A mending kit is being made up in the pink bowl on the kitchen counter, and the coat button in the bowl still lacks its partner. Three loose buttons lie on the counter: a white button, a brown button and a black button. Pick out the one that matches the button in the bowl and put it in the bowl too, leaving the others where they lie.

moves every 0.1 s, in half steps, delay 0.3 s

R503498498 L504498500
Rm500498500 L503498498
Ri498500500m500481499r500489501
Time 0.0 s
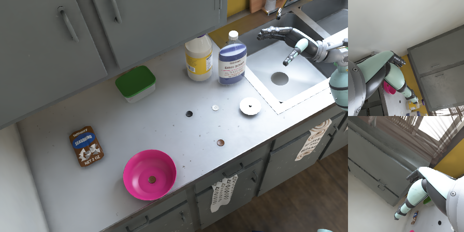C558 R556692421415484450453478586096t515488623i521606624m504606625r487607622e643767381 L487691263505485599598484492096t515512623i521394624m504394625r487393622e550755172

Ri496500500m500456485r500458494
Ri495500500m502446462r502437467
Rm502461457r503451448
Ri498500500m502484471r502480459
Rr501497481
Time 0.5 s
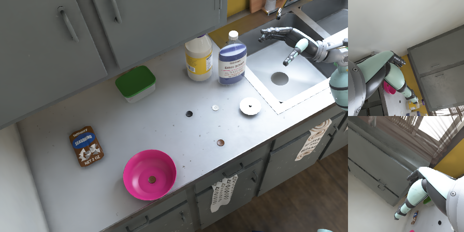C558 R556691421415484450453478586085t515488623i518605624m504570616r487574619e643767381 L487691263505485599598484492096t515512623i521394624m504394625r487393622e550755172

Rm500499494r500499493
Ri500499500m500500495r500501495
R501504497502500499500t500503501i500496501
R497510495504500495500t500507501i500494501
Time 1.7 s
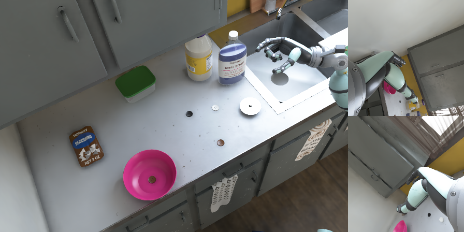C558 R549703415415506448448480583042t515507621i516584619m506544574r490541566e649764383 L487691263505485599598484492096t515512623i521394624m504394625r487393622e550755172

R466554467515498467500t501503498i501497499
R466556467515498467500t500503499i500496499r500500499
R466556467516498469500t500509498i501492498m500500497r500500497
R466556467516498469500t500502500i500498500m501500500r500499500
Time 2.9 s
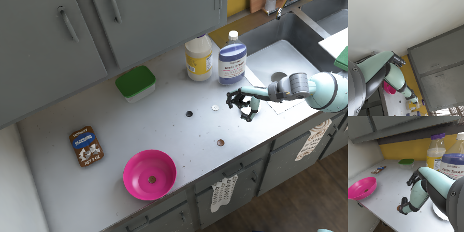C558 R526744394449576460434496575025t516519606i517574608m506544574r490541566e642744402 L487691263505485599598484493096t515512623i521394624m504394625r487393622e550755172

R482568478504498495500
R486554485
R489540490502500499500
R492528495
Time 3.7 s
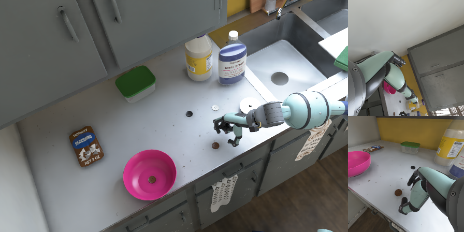C558 R517768386462586466434500575025t516519606i517574608m506544574r490541566e633749400 L487691263505485599598484492096t515512623i521394624m504394625r487393622e550755172

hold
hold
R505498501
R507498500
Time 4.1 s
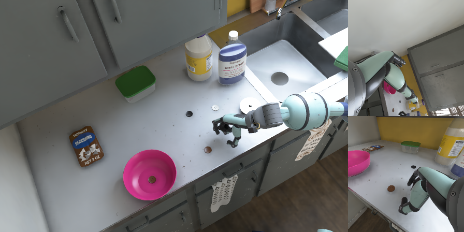C558 R517769386462586466434500575025t516519606i517574608m506544574r490541566e633749400 L487691263505485599598484492096t515512623i521394624m504394625r487393622e550755172

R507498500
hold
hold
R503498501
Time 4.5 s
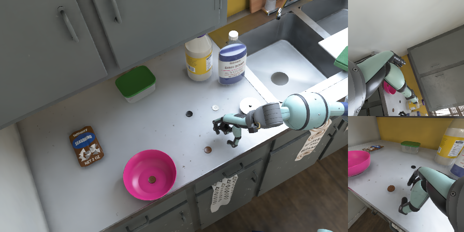C558 R517769386462586466434500575025t516519606i517574608m506544574r490541566e634749400 L487691263505485599598484492096t515512623i521394624m504394625r487393622e550755172

R495500496
R488504491
R481508488502500499500e449528482
R476508487
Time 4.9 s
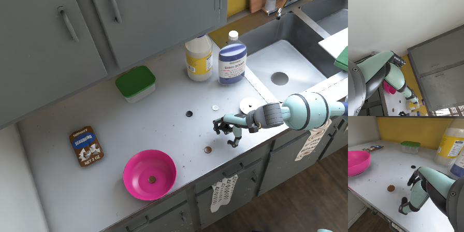C558 R517768386462586466434500575025t516519606i517574608m506544574r490541566e633749400 L487691263505485599598484492096t515512623i521394624m504394625r487393622e550755172

R474508483
R474508483
R475510485500502500500
R476512487
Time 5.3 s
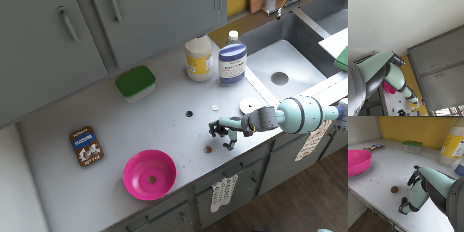C558 R511770384462587467434500575025t516519606i517574608m506544574r490541566e626753397 L487691263505485599598484492096t515512623i521394624m504394625r487393622e550755172

R479512489
R488512491
R495510496
R502510499
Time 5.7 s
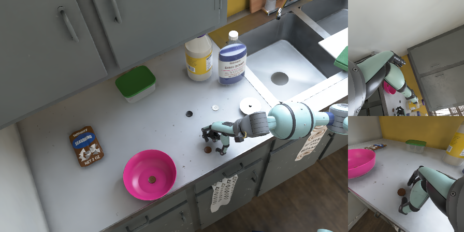C558 R505773380462587467434500575025t516519606i517574608m506544574r490541566e620756394 L487691263505485599598484492096t515512623i521394624m504394625r487393622e550755172

R504510500
R504510500
hold
hold
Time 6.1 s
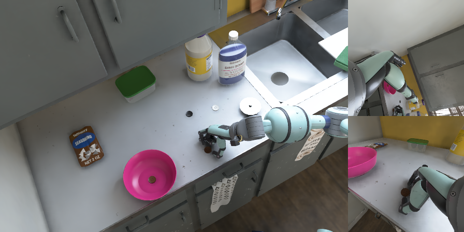C558 R504776380462587467434500575025t516519606i517574608m506544574r490541566e619757393 L487691263505485599598484492096t515512623i521394624m504394625r487393622e550755172

R502508499i499500500
hold
Rt500501501i500499501
R501506497t500504501i500496501
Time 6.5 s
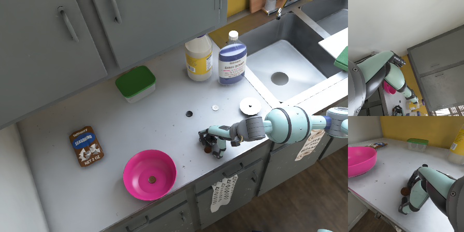C558 R504776380462586467434499575025t517519606i517574607m506544574r490541566e619757393 L487691263505485599598484492096t515512623i521394624m504394625r487393622e550755172

R499504494
Rt500504500i501495500
Ri501495500
Rt500503500
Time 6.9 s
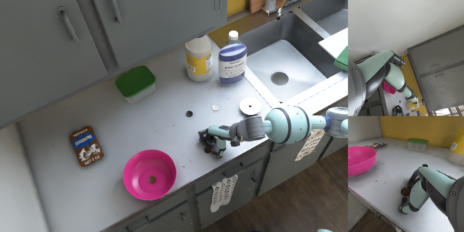C558 R503776380462586467434500575022t517521606i517571607m506544574r490541566e619758393 L488691263505485599598484492096t515512623i521394624m504394625r487393622e550755172

R502504499t500503500i500496500
Rt500503500i500496500
Rt499504500i500496500
Ri500496500
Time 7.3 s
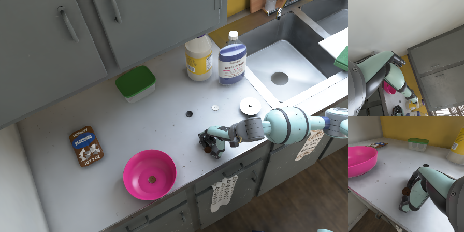C558 R503776379462586467434500575016t518524606i518566607m506544574r490541566e618758393 L487691263505485599598484492096t515512623i521394624m504394625r487393622e550755172

Rt499501500i500499500
Rt500503499i501497499m500500497r500500497
Ri501497498
Rt500504498i501495498m500500497r500500497
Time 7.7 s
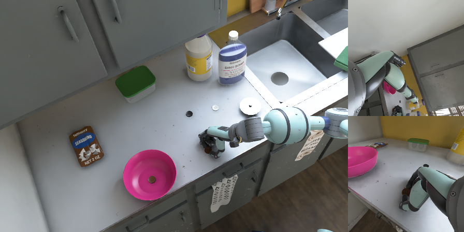C558 R503776379462586467434500575012t518526607i518564608m506543574r490541566e618758393 L487691263505485599598484492096t515512623i521394624m504394625r487393622e550755172

Rm500500497r500500497
R503502501
R503494501m500500497r500500497
R503484501
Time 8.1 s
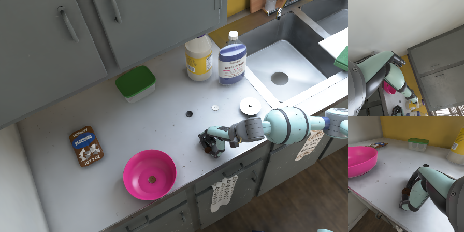C558 R503776379462586467434500575012t519527607i518564607m506544571r490541563e618758393 L487691263505485599598484492096t515512623i521394624m504394625r487393622e550755172

R502472499498498501500t499502499i500495499m500500497r500501498
R498466497498496501500t499501499i500496499m500501498
R489458493497492502500m500501500r500501500e461494498
R477450488494488506500m500500501r500500501e452494494
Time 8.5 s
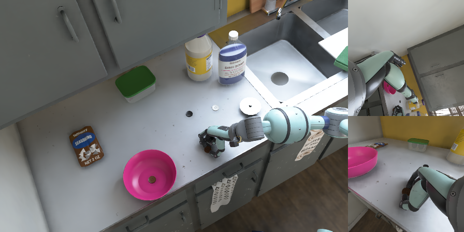C558 R503774379462586467434500575011t519528606i518565608m506544567r490541559e618757394 L487691263505485599598484492096t515512623i521394624m504394625r487393622e550755172

R459444483492484507500m500500502e435490493
R443444476492482507500
R432452469494482506500
R423460465497480502500
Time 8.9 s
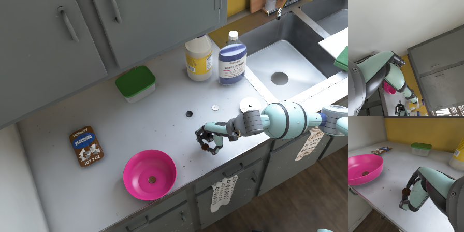C558 R498764377463584461429500570012t518528607i517565608m506544567r490542559e611754394 L487691263505485599598484492096t515512623i521394624m504394625r487393622e550754172

R422470463498480501500
R424482464501484502500
R435494469501486502500i501496498r500500501e419486458
R448500475500488500500t499502499i501495498m500500499
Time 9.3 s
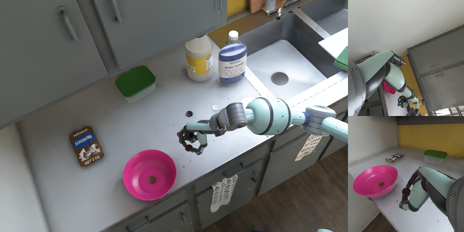C558 R482755370467582453419501559012t518528607i517565608m506544568r490541559e593750391 L487691263505485599598484493096t515512623i521394624m504394625r487393622e550755172

R465504481498492501500r500500499
R479504489499496503500t499503499m500500498
R492504495t499502499r500501498
Rt499501499i500496498
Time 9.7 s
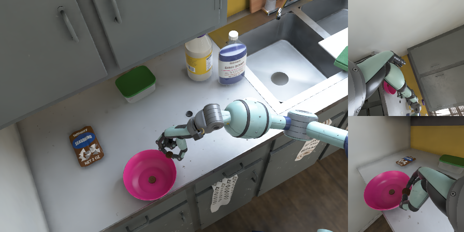C558 R469754363473582450413501550012t518528607i518564608m506544567r490541560e581747386 L487691263505485599598484493096t515512623i521394624m504394625r487393622e550755172

R504498500500500500500m500500501r500500501
Ri501496498
R502498499m500500502r500499502
R495500491502500499500
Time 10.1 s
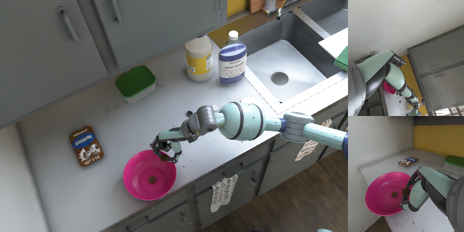C558 R466755362472582450413500549012t517527607i517564608m506544566r490542558e580747385 L487691263505485599598484492096t515512623i521394624m504394625r487393622e550755172

R486504480
R472508470504500500500
R462516460508500498500
R454530451509500495500
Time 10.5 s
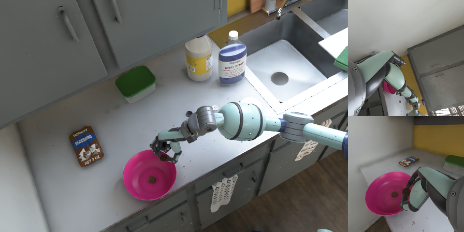C558 R465755361473582450412501548012t517527607i518564608m506544568r490541560e578747384 L487691263505485599598484492096t515512623i521394624m504394625r487393622e550755172

R451542446510500494500
R458548453511502496500e445490435
R471550464508502498500e458496441
R487542478504500500500t500502498e471498459
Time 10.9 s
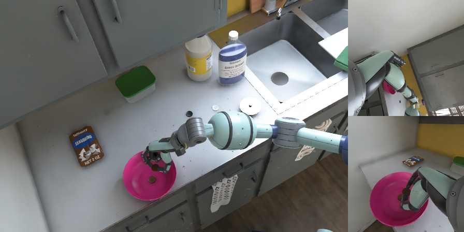C558 R456761352476586454412501548012t517527607i518564608m506544568r490541560e568745375 L487691263505485599598484493096t515512623i521394624m504394625r487393622e550755172

R496532489
R501524495
R502514496t500501499i500497499
R503506498
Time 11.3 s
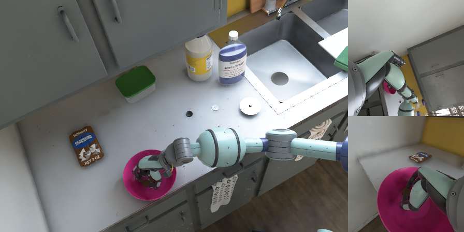C558 R449771346477588459412500548012t517527607i518564608m506544568r490541560e565746368 L487691263505485599598484492096t515512623i521394624m504394625r487393622e550755172

hold
hold
hold
Ri500498499
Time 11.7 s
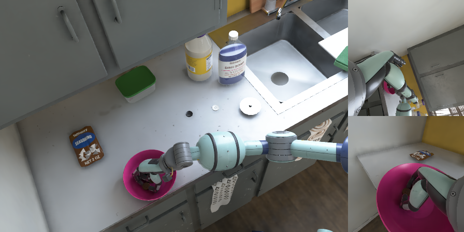C558 R449774345477588459412499548012t518527607i518564608m506544568r490541560e565747368 L487691263505485599598484492096t515512623i521394624m504394625r487393622e550755172

Rt499500500i500500501
Rt500499500i500501500
hold
Rt500498500i500502500
hold
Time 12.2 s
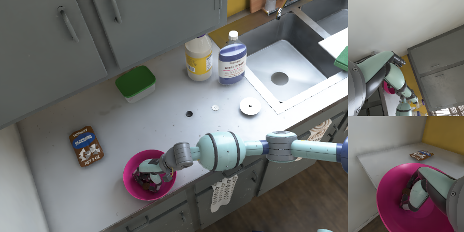C558 R449774345477588459412499548013t518527607i518565608m506544568r490541560e565747368 L487691263505485599598484492096t515512623i521394624m504394625r487393622e550755172

Rt499494501i499506500
Ri499506501
Rt499495500i499506500
Rt499497500
R503496501i499503501
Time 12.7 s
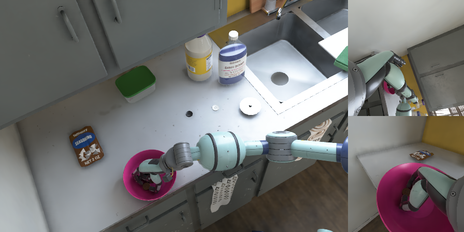C558 R449774345477588459412499548018t518523607i517568607m506544568r490541560e565747368 L487691263505485599598484492096t515512623i521394624m504394625r487393622e550755172

R505486504497500499500t499499500i500501501m500499506r500499506
R508468509496500500500t499503499i500497499m500499505r500499505
R511450514495500503500t500505499i501495498m500500501r500501500
R517434520493500504500m500500497r500500497
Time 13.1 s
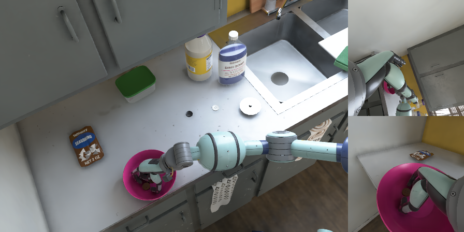C558 R449773346477588458412500548023t517520607i517572608m506544570r490541562e565746368 L487691263505485599598484492096t515512623i521394624m504394625r487393622e550755172

R520424530491500505500t500499500i500502501m500500502r500500502e493478516
R524420537491500505500t500499501e495476519
R529422543490500503500r500500503e500474523
R528430546490500503500e500474523
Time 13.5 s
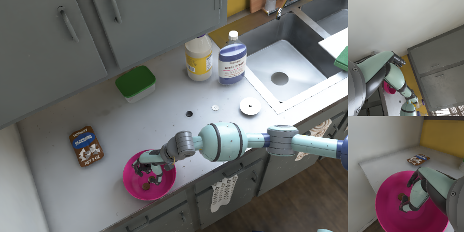C558 R452760350475585454413500549017t517524606i517568607m506543571r490540563e567744373 L487691263505485599598484492096t515512623i521394624m504394625r487393622e550755172

R525444541491500505500e500480519
R522458533493500504500e497484511
R518472522
R512484512498500501500
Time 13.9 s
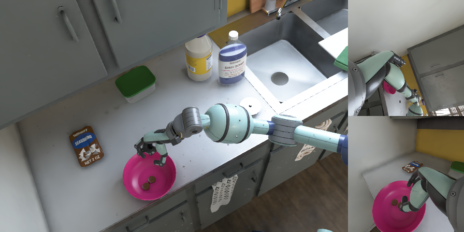C558 R457745360472581449413500549019t517523607i517571608m506544574r490540566e570741381 L487691263505485599598484492096t515512623i521394624m504394625r487393622e550755172

R506494506
hold
hold
hold
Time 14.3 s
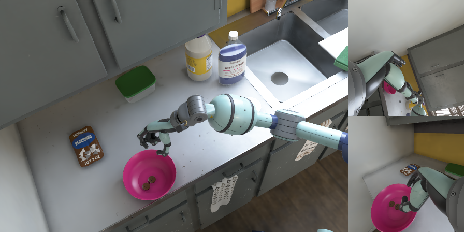C558 R459742363471580448413500549019t517523607i517571608m506544574r490540566e571740383 L487691263505485599598484492096t515512623i521394624m504394625r487393622e550755172

hold
hold
R502498496
hold
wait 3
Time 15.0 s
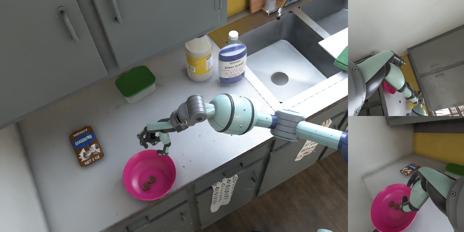C558 R459742363471580448413501549019t517523607i517571608m506544574r490540566e571739383 L487691263505485599598484492096t515512623i521394624m504394625r487393622e550755172

hold
hold
hold
hold
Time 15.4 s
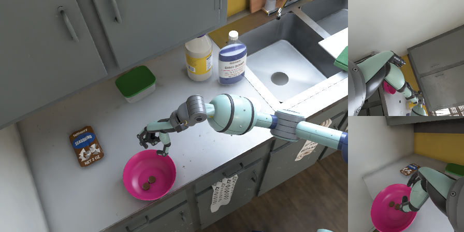C558 R459742363471580448413501549019t517523607i517571608m506544574r490540566e571739383 L487691263505485599598484492096t515512623i521394624m504394625r487393622e550755172

hold
hold
hold
hold
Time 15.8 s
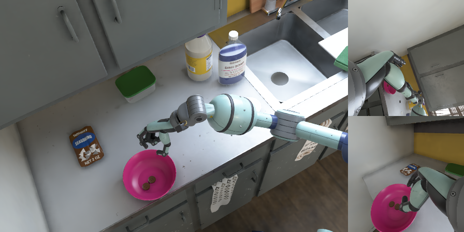C558 R459742363471580448413501549019t517523607i517571608m506544574r490540566e571739383 L487691263505485599598484492096t515512623i521394624m504394625r487393622e550755172

done
